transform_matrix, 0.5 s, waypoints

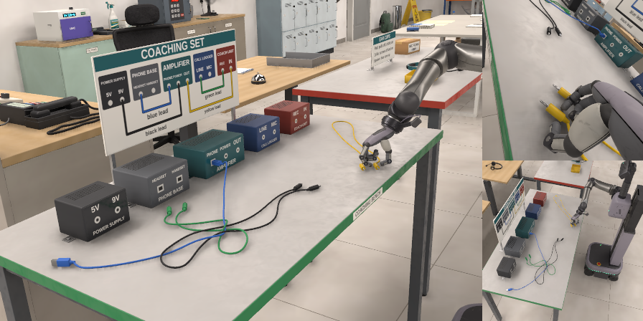R 420 140 1, -15 21 -97, 81 58 0, 12, tips 14 22 91, 15 57 92, 5 36 62, -8 34 56. Base. Camera -90 1505 546, 55 -76 -34, -82 -57 -6
matrix: -0.565 0.811 -0.151 0.420 0.783 0.584 0.213 0.140 0.261 0.002 -0.965 0.001; gripper: 0.012; thumb: 0.014 0.022 0.091; index: 0.015 0.057 0.092; middle: 0.005 0.036 0.062; ring: -0.008 0.034 0.056
base: 0.000 0.000 0.000

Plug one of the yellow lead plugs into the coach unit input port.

matrix: -0.564 0.812 -0.151 0.420 0.783 0.584 0.213 0.140 0.261 0.002 -0.965 -0.004; gripper: 0.008; thumb: 0.014 0.026 0.090; index: 0.015 0.053 0.092; middle: 0.005 0.037 0.062
